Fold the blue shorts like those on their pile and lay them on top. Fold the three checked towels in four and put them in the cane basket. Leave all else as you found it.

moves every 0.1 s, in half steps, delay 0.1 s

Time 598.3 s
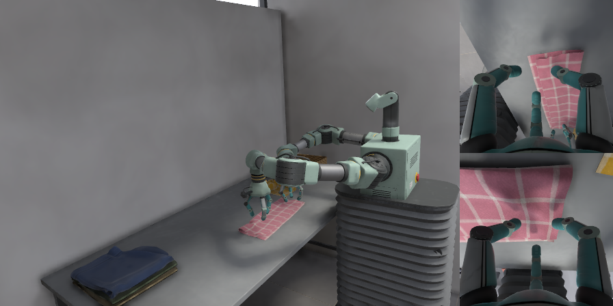C514 R571671668510599493590494543058t500463647i533519646m468518647e627596701 L523652583500600500405500531056t500536647i531482646m469482647e547587517

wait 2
R500502500
R498512499
R497520498
R495526497
R495528497
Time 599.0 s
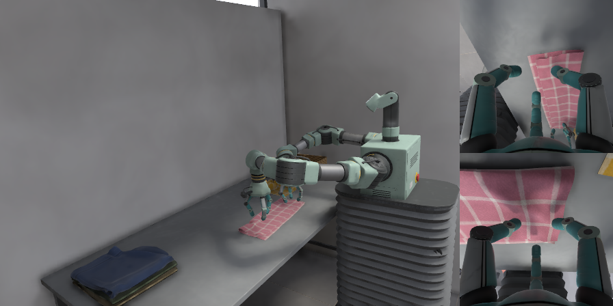C514 R570673668510599493590494543058t500463647i533519646m468518647e626598700 L523652583500600500405500531056t500536647i531482646m469482647e547587517

R495528497
R497526498
R498520499
R503518499i500499501
R504514500
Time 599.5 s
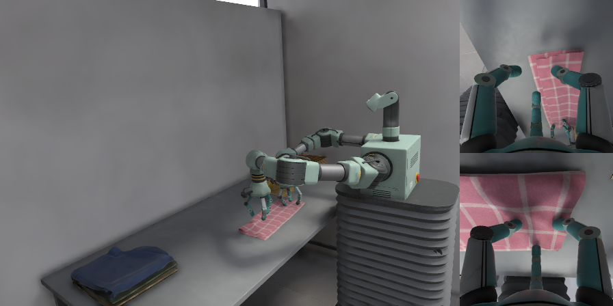C514 R568677667509599494590494543057t500465646i532520645m468518647e625600699 L523652583500600500405500531056t500536647i531482646m469482647e547587517

R504510500t500497502i501497502
R504508500t500496502
R504508500
Rt500495501i502496501
R504508500i502496501
Rt500495501
Rt500495501
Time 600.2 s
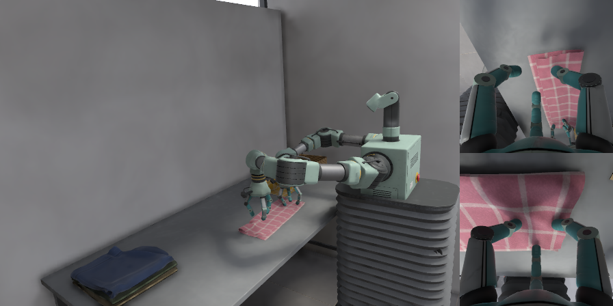C514 R568677667510599494590494543057t500463646i531518646m468518647e625600699 L523652583500600500405500531056t500536647i531482646m469482647e547587517

R503506499i503497501
hold
Rt500495501i504497501
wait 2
Rt500517501i490495502m482511500
Rt500518501i486493499
Rt500520499i485492498
Rt500522495i485491496
